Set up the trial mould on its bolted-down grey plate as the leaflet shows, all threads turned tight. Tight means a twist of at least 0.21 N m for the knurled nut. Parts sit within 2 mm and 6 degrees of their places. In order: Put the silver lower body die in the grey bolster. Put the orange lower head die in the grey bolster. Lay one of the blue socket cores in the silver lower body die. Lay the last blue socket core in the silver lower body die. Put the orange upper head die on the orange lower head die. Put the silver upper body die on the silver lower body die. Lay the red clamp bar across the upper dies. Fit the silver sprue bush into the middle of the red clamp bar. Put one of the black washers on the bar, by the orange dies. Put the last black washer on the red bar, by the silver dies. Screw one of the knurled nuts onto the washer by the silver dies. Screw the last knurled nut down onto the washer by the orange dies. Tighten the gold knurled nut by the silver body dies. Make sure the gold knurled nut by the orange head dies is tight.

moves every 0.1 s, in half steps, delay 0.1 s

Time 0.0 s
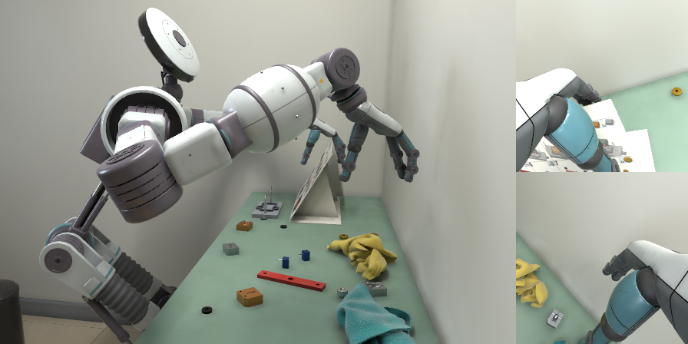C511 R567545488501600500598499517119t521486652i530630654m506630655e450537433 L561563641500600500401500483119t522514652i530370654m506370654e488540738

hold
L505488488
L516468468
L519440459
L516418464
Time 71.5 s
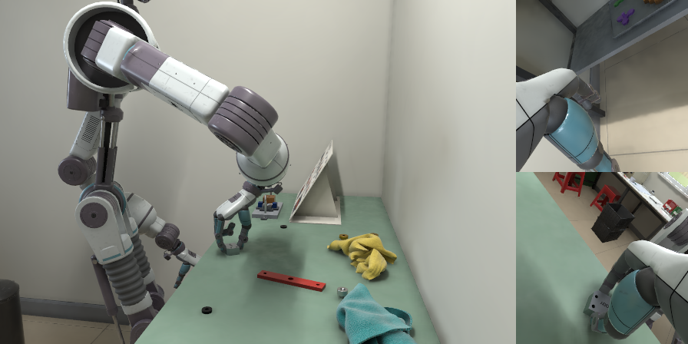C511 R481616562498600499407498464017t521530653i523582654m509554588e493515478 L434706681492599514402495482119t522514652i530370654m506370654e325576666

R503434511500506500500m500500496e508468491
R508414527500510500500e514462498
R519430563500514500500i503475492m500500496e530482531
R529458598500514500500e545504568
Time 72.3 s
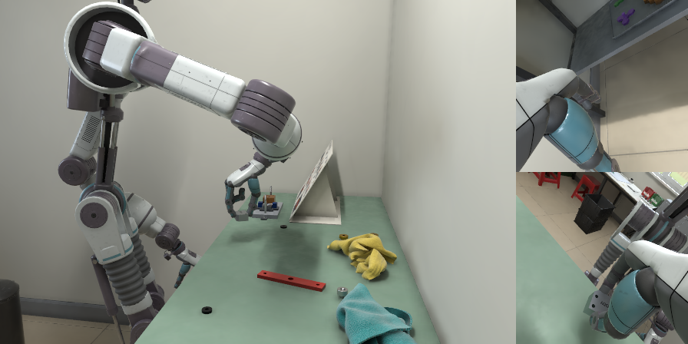C511 R489596588498600499402498479017t521531653i523583654m509555579e505511494 L434706681492599514402495482119t522514652i530370654m506370654e325576666

R533478616502514499500e532506593
R533480616502514499500e529506591
R533478617502514499500e526504594
R534478615501514498500e521502596
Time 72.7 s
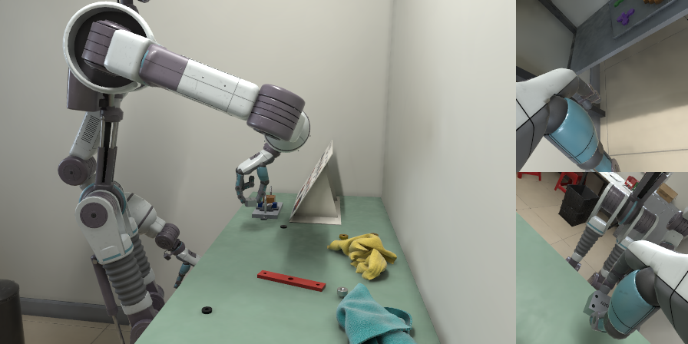C511 R496591613498600499401498488018t521531653i523583654m509555579e512513515 L434706681492599514402495482119t522514652i530370654m506370654e325576666

R535476617501514498500e516498595
R533478616502514499500e513498598
R533480616502514499500e508496598
R534482615503514497500e505494599
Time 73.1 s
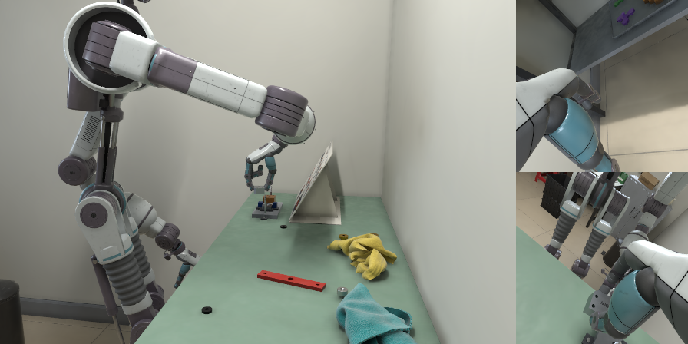C511 R503586639498600499400498499018t521531653i523583654m509555579e516514538 L434706681492599514402494482119t522514652i530370654m506370654e325576666

R533502609501514498500e495502595
R529528596501516498500e489514587
R517564557501516498500e482532551
R506590521503514497500e480544516
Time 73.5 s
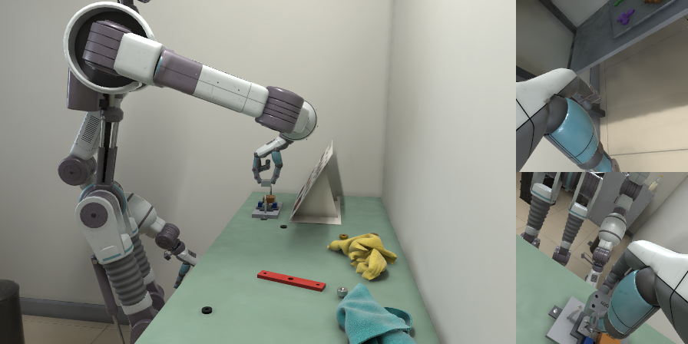C511 R510587663498600499401498510018t521531653i523583654m509555579e515514559 L434706681492599514402494482119t522514652i530370654m506370654e325576666

R502580499e485540500
R503550495e491524498
R501522498501502498500e495510497
Re499502496
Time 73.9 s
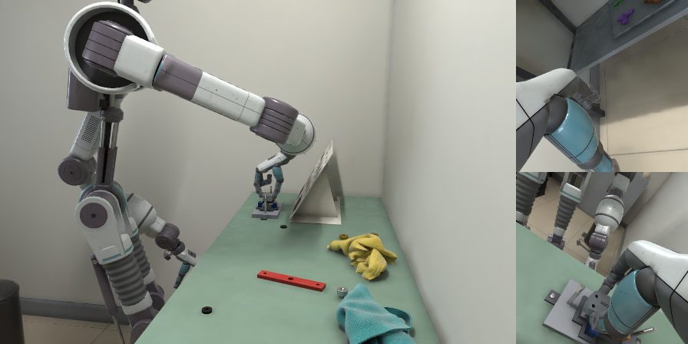C511 R511602665499600500401499516018t521531653i523583654m509555579e512522563 L434706681492599514402494482119t522514652i530370654m506370654e325576666

hold
hold
hold
hold
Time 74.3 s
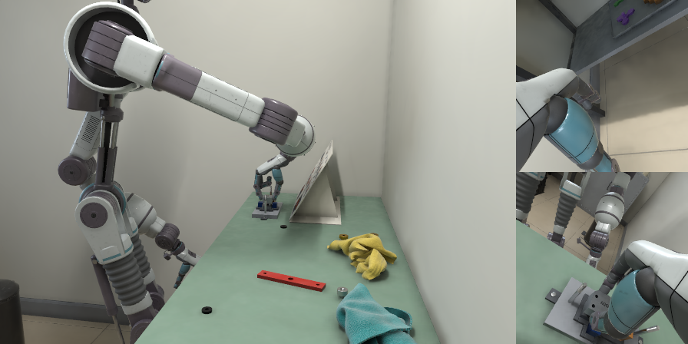C511 R511603666499600500401499517018t521531653i523583654m509555579e512522562 L434706681492599514402495482119t522514652i530370654m506370654e325576666

R500500500502500506500
R501502502505500509500
R501502504505500511500
R501500504505500509500
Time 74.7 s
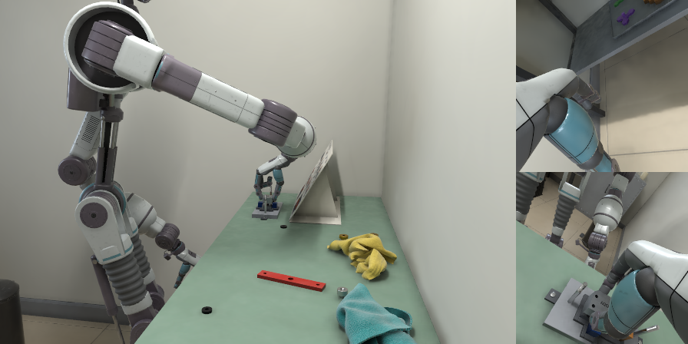C511 R511604666496600502402495517018t521531653i523583654m509555579e511524562 L434706681492599514402495482119t522514652i530370654m506370654e325576666

R501502504
R499504502501500502500
R500504500
R502502499
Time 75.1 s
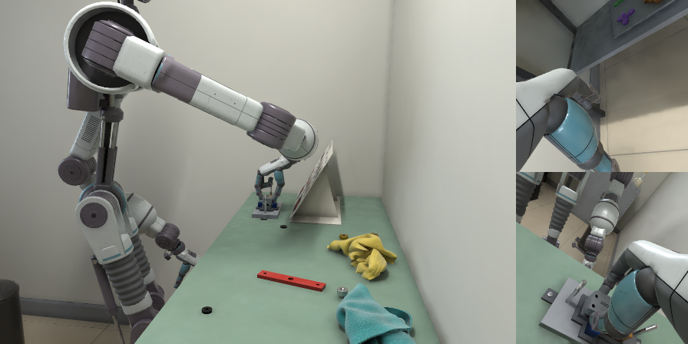C511 R511605666491600504402491517018t521531653i523583654m509555579e510525563 L434706681492599514402495482119t522514652i530370654m506370654e325576666

R500504500498502494500
R496506501498502488500
R496506499499500490500
R498506499498500494500
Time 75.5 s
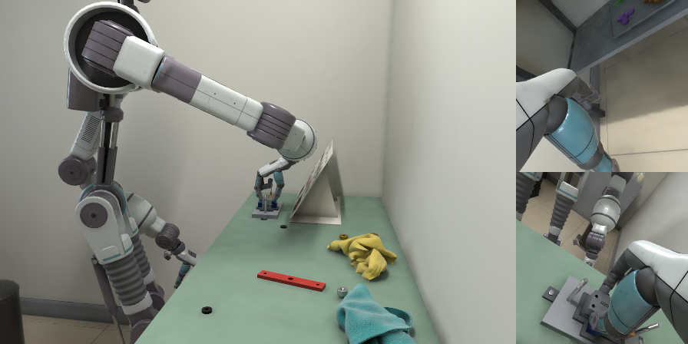C511 R511606667495600503402495518018t521531653i523583654m509555579e510525563 L434706681492599514402495482119t522514652i530370654m506370654e325576666

R500506500
hold
hold
R500504500
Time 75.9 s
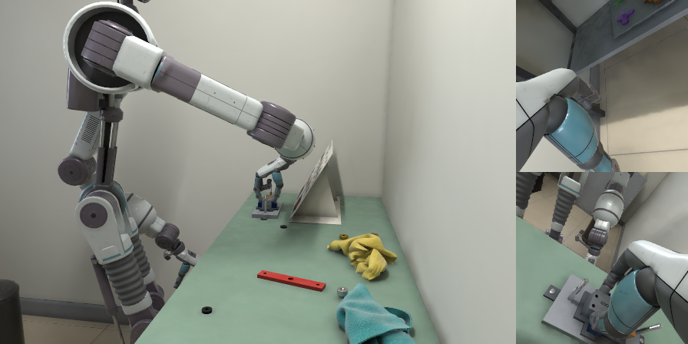C511 R511606666498600502402498518017t521531653i523583654m509555579e510525563 L434706681492599514402495482119t522514652i530370654m506370654e325576666

R500506500t502518496i503481495
Rt501506499i501494499
R500508500t500499500i500500499
R500506500i500500499
R500504500t500498500i500499500
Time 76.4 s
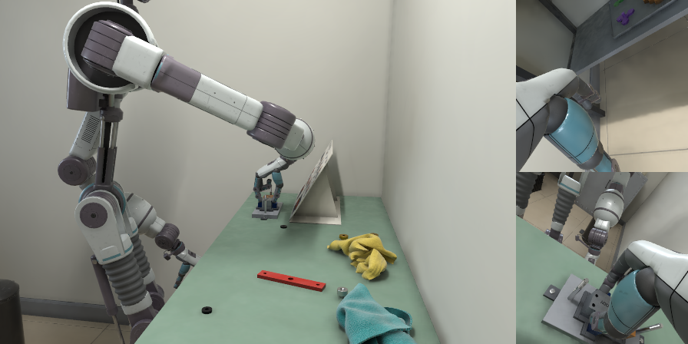C511 R511607667499600502402498518019t521531652i523586654m509555579e510525563 L434706681492599514402495482119t522514652i530370654m506370654e325576666

R500492500i500499500
R500476500t500496500i500502500e507484496
R502448499t500494500i499505500m500499504e514470492
R502432499t500495500m500500507e516466489
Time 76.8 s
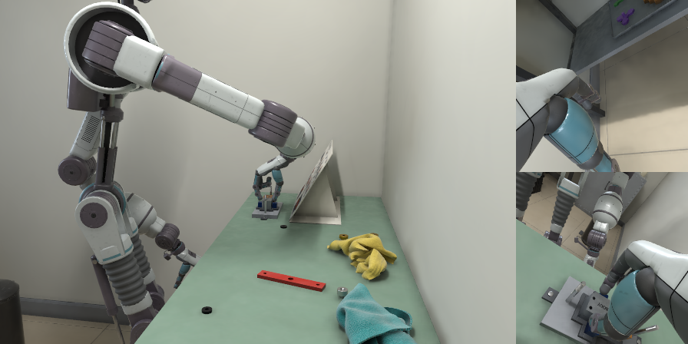C511 R511603667498600502402498518023t521528653i522587654m509555579e511524562 L434706681492599514402495482119t522514652i530370654m506370654e325576666

R499444498t500498501m500500507
R499462498i500501500m500500508
R500482500m500500507
hold
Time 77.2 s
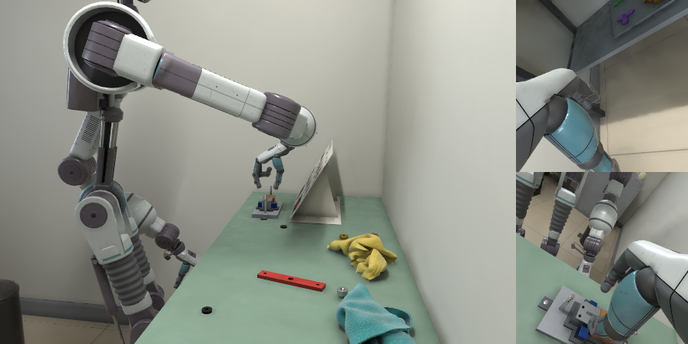C511 R511592666498600502402498518028t521524653i522591655m509554589e514518560 L434706681492599514402495482119t522514652i530370654m506370654e325576666

hold
hold
hold
Rt500496501i499506501
R500500500t500485502i499518502
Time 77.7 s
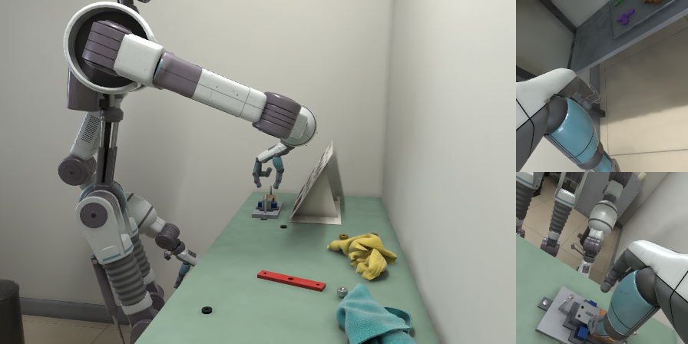C511 R511592666498600502402498518028t521524654i522591655m509555592e514518560 L434706681492599514402495482119t522514652i530370654m506370654e325576666

Rt500472501i499530500
Rt500468498i500530497
Rt500477496i501519496
hold
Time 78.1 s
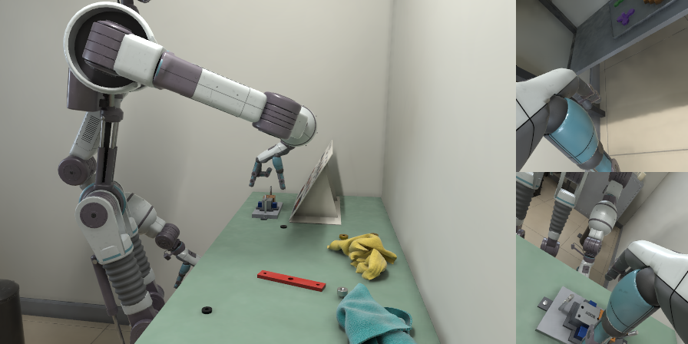C511 R511592666498600502402497518076t521493654i521625654m509555592e514518560 L434706681492599514402495482119t522514652i530370654m506370654e325576666

hold
hold
R501484496500506500500t501502501i500498501
R502472485500512500500t501506501i500494501
